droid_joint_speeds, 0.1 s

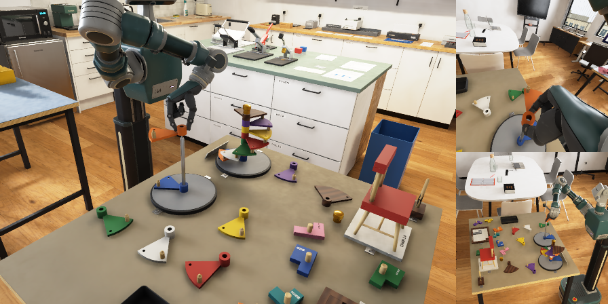R joints 134 33 -127 118 -67 110 30, 411 -214 240, 30 -30 -91, -70 -72 0, 11, tips 16 27 124, 15 62 126, 7 45 63, -10 42 56, -22 42 51. Torso joints 684. Base. Camera 1015 -834 623, -50 72 -48, 81 59 4

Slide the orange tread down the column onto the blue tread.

[-0.19, -0.02, -0.06, 0.05, -0.14, -0.15, 0.13, 1.00, 0.000, 0.000, 0.000, 0.000, 0.000, 0.000, 0.000, 0.000, 0.000, 0.000, 0.000, 0.000, 0.000, 0.000, 0.000, 0.000, 0.000, 0.000, 0.00]
